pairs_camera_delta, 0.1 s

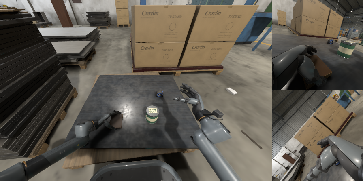R 238 8 495, -77 -45 45, 63 -56 53, 96, tips 17 -13 122, 29 106 124, 6 107 125, -18 107 121. L -142 234 670, 78 47 40, -19 80 -57, 96, tips 17 0 123, 30 -115 118, 6 -117 119, -19 -115 117. Camera 778, 0 -74 -68

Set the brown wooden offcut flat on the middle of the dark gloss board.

R: position x=+0 y=+0 z=+0 rotation rx=+0.1 ry=+0.0 rz=+0.0 | L: position x=+0 y=-5 z=-4 rotation rx=+0.3 ry=+0.0 rz=-0.1 grip=-11 thumb thumb_x=-5 thumb_y=-23 thumb_z=-1 index index_x=+0 index_y=+1 index_z=+0 middle middle_x=+0 middle_y=+0 middle_z=+0 ring ring_x=+2 ring_y=+20 ring_z=+7
